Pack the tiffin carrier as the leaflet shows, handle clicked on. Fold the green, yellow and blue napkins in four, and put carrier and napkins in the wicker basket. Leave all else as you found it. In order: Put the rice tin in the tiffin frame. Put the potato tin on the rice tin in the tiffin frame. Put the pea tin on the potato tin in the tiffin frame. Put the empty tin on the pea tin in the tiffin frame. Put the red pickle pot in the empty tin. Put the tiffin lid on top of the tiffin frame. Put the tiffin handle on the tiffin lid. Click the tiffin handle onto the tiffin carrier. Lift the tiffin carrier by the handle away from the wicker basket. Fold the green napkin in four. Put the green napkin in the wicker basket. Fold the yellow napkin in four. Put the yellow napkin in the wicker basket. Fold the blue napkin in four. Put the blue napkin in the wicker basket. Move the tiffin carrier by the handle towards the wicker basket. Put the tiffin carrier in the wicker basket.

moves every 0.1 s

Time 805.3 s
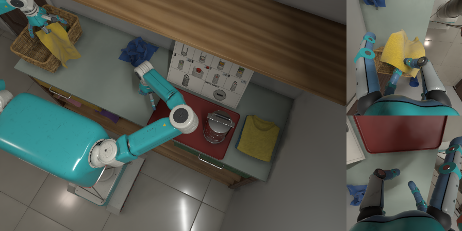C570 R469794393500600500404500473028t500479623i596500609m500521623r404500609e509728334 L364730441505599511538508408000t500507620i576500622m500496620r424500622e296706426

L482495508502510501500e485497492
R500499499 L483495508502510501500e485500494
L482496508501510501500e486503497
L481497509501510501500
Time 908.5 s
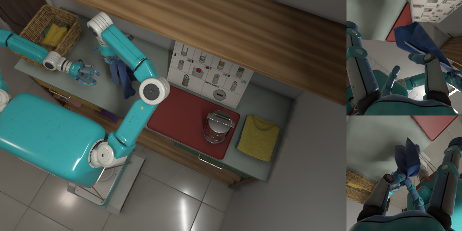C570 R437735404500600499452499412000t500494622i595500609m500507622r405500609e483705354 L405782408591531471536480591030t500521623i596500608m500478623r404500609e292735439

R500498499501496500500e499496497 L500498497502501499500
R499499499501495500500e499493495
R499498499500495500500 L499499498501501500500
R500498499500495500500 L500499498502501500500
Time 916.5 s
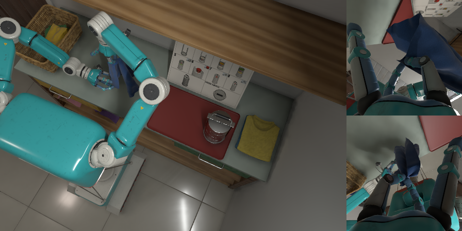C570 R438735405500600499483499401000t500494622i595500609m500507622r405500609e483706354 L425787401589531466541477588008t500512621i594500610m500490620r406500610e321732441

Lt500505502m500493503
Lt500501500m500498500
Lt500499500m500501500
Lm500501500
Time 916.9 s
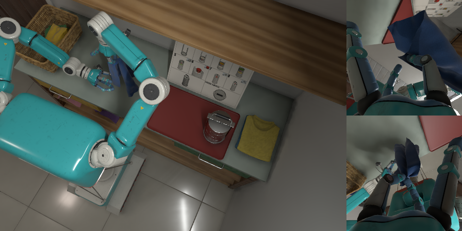C570 R438735405500600499483499401000t500494622i595500609m500507622r405500609e483706354 L425787401589531466541477588019t500516623i596500609m500484623r404500609e321732441

Lt500499500m500501500
hold
hold
hold
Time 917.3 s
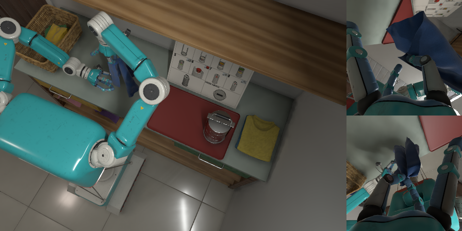C570 R438735405500600499483499401000t500494622i595500609m500507622r405500609e483706354 L425787401589531466541477588017t500516623i596500608m500485623r404500609e321732441

hold
hold
Lt500494500m500506500
L500500500
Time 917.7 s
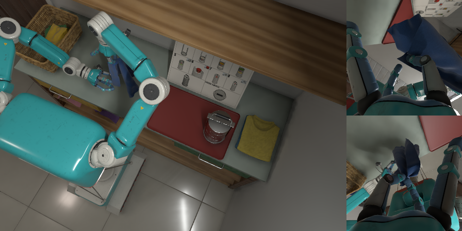C570 R438735405500600499483499401000t500494622i595500609m500507622r405500609e483706354 L425787401589531466541477588016t500515623i596500608m500485624r404500609e321732441

L500501501t500494500m500506500
L500501501t500494499m500506499
L500500500t500494500m500506500
L500500500t500495500m500506500
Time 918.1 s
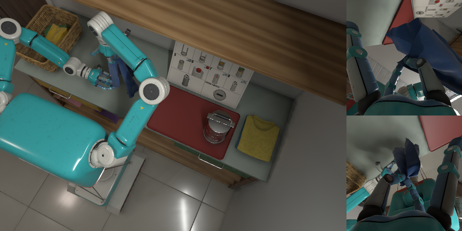C570 R438735405500600499483499401000t500494622i595500609m500507622r405500609e483706354 L426788402589531466541477588001t500507623i596500608m500492623r404500609e320734441

Lt500495500m500506501
Lt500494499m500508500
Lm500509499
Lt500486492i498500502m500522488r502500502
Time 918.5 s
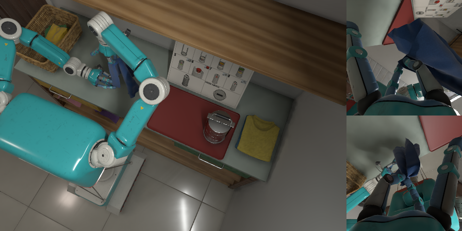C570 R438735405500600499483499401000t500494622i595500609m500507622r405500609e483706354 L426789402589531466541477588000t500505625i596500608m500493627r404500609e320734441

Lt500476483i496500504m500538473r504500504
Lt500470474i495500504m500547459r505500504
Lt500471475i495500504r505500504
Li495500504r505500504
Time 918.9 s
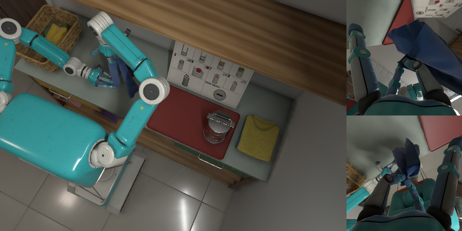C570 R438735405500600499483499401000t500494622i595500609m500507622r405500609e483706354 L426789402589531467541477588000t500504624i591500613m500495627r409500613e320734441

Lt500471476i495500504r505500504
Li494500504r506500504
Li494500504r506500504
Li495500503
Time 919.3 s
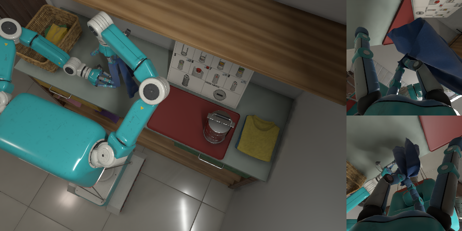C570 R438735405500600499483499401000t500494622i595500609m500507622r405500609e483706354 L426789402589531467541477588000t500504624i585500617m500496627r415500617e320734441

Li495500503r505500503
hold
Li496500502
Lr502500501
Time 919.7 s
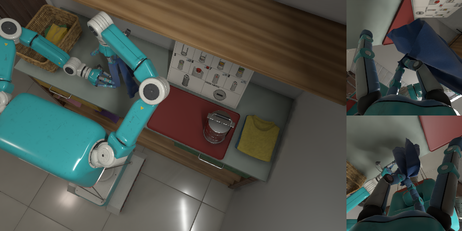C570 R438735405500600499483499401000t500494622i595500609m500507622r405500609e483706354 L426789402589531467541477588000t500504624i580500620m500496627r419500620e320734441

Li498500501r502500501
L499498499500500501500i497500501
R499499499 L497498500500499502500r502500501
R499500498501501500500 L495497501500499503500
R499501497 L492497501501500504500i498500501
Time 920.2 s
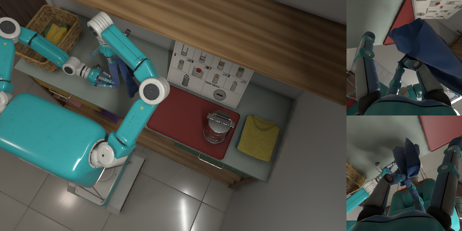C570 R437735405500600500483500402000t500494622i595500609m500507622r405500609e483706354 L425788402588533467541478588000t500504624i577500621m500496627r421500621e320732440

R499502497500501500500 L490497502502500505500
R499502497500501500500 L489496502502499505500r501500500
R499502496500501500500 L489496502501499506500
R499502496500502500500 L488496502501499506500r501500500
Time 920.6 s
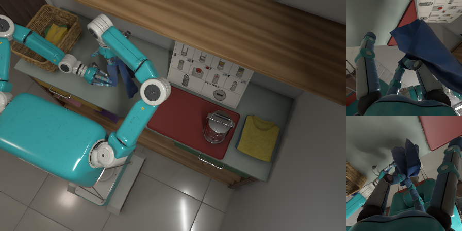C570 R437737404500600500481500402000t500494622i595500609m500507622r405500609e484706353 L420787404586541469542479588000t500504624i575500622m500496627r423500621e317725439

R499502497 L488497502502500506500r502500501
R499502497500501500500 L489496502502500506500
R499502497500501500500 L489496502502499507500
R499502496500501500500 L489496502502499507500
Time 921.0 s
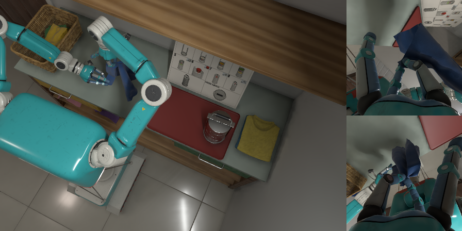C570 R437738403500600500479500402000t500494622i595500609m500507622r405500609e485706353 L415787405582550471543481588000t500504624i575500622m500496627r424500622e314719436

R499502496500502500500 L489496502502500506500
R498502497e501497497 L489495502501500506500
R498503497500501500500 L489494502501499506500
R499502496501501500500 L490494502502499506500
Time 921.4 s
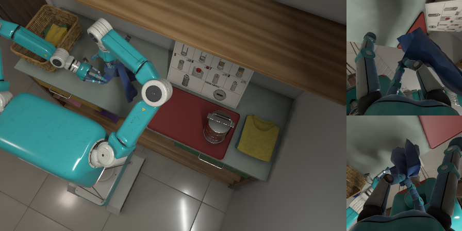C570 R436740402500600500477500403000t500494622i595500609m500507622r405500609e485706352 L410785406577557473544483588000t500504624i575500622m500496627r425500622e311713434

R499502496 L491495501502499506500
R499502497500501500500 L490494502502499507500
R499502497500502500500 L490494502502500507500
R499502497500502500500 L490494502502500506500
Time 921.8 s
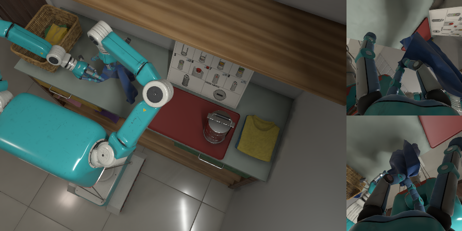C570 R436741400500600501475501403000t500494622i595500609m500507622r405500609e486706351 L406784407572566476544484588000t500504624i575500622m500496627r425500622e309708430

R499502497 L491494502502499506500
R498503497500501500500 L491494502501499506500
R498502496500501500500 L491494502501499506500
R499502497500502500500 L491493502502500506500e494495496
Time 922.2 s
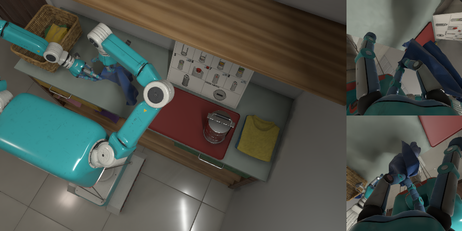C570 R436743399500600500473500404000t500494622i595500609m500507622r405500609e487707351 L402782409566572478544486589000t500504624i575500622m500496627r425500622e306704428

R499502497 L492492501502500506500e494495496
R499502496500501500500 L492492501502499506500
R499502496500501500500 L492492501502499506500
R499502497500501500500 L493492501501499507500
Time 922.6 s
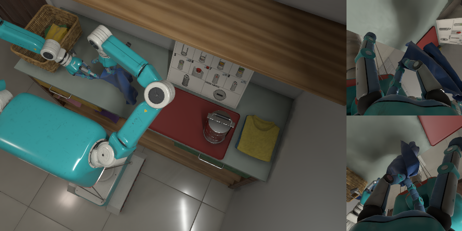C570 R435745398500600500471500404000t500494622i595500609m500507622r405500609e488707350 L398779410559578481545488589000t500504624i575500622m500496627r425500622e304701425

R498502497500501500500 L493492501501500507500
R498502497500502500500 L493492502502500506500
R499502497 L493493501502499506500
R499502496500501500500 L493492501502499506500
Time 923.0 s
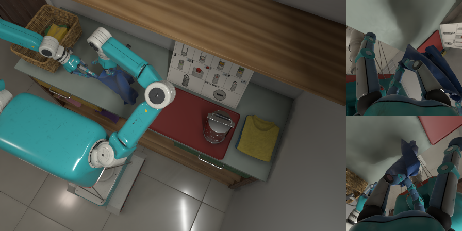C570 R435746397500600500469500405000t500494622i595500609m500507622r405500609e488707350 L395776411552584484545490589000t500504624i575500622m500496627r425500622e303699423

R499503496500501500500 L493492501502500506500
R499502497500501500500 L493491501501499506500
R499502497500502500500 L494491501501499506500
R498502497 L494490500502499506500
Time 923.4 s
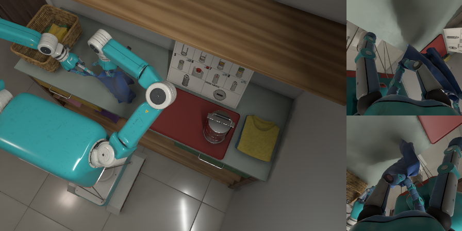C570 R435748396500600500467500406000t500494622i595500609m500507622r405500609e489708350 L392774412544589486545492589000t500503624i575500622m500495627r425500622e303696420

R498502497500501500500 L494490501502499506500m500545458
R499502497500501500500 L495491501502500506500
R499503497 L496491500502500506500
R499503496500501500500 L495491500502499506500m500545459
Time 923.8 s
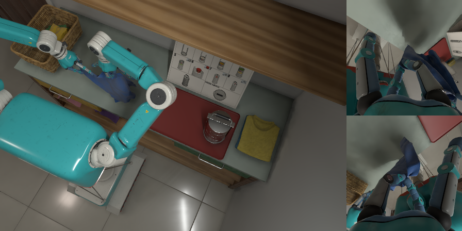C570 R434749395500600500466500406000t500494622i595500609m500507622r405500609e489708350 L390770412536593489544493589000t500503623i575500622m500496627r425500622e304693418

R499502496500502500500 L495491500502499506500
R499502497 L495490500501499506500
R499502497500501500500 L496490500501499507500
R499502497500501500500 L496490501502500507500t500473478
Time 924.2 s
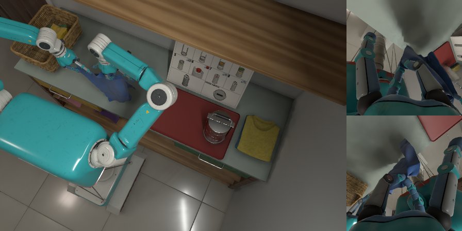C570 R434751394500600500464500407000t500494622i595500609m500507622r405500609e490708349 L388766413527596492543496590000t500502623i575500622m500496627r425500622e305691415

R499502497500502500500 L496491500502500506500
R499502497 L497490500502499506500
R499502497500501500500 L497490499502499506500
R499502496500501500500 L497490499502499506500
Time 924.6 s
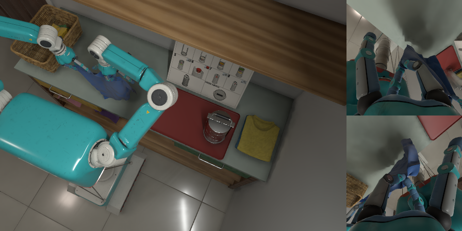C570 R434752393500600500462500408000t500494622i595500609m500507622r405500609e490709349 L386763413518598495543497590000t500502623i575500622m500496627r425500622e308688413

R499502496 L497490500501499506500
R498502497500501500500 L498489500501499506500
R499503497501502500500 L498489499502500506500
R499503497 L497490499502500507500
